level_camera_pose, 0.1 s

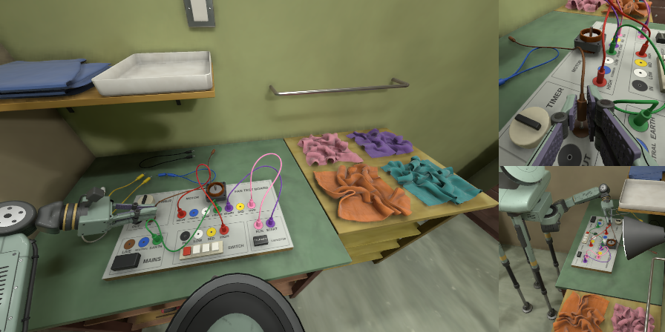R -307 446 276, 73 53 43, 51 0 -86, 13. Base. Camera 512, 0 69 73, 100 0 0
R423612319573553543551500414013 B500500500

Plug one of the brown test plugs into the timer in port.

R423613319573553543551500414012
